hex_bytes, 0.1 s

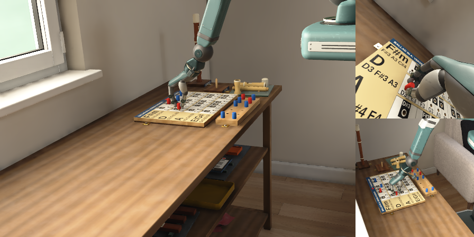R -28 489 1692, 0 100 0, -85 0 53, 8, tips 15 34 124, 24 58 125, 7 55 125. Base. Camera 1318, -2 31 95, 100 7 0

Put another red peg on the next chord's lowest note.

8007FF815800800800FFF800800800800800800800800800800800800
